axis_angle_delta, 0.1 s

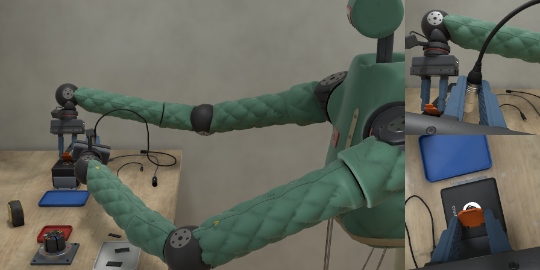R 955 -520 108, 3 40 -92, 100 -9 -1, 31. L 849 -407 196, 5 -99 15, -96 -9 -27, 18. Camera 632 1281 723, -8 -95 -30, -100 9 -1

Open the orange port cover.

right position: 0.0 -0.5 0.0; rotation: 0.99 -0.12 -0.06 8.2; gripper: 2.4
left position: 0.8 -1.5 -1.9; rotation: 0.23 0.65 0.73 8.3; gripper: 0.0
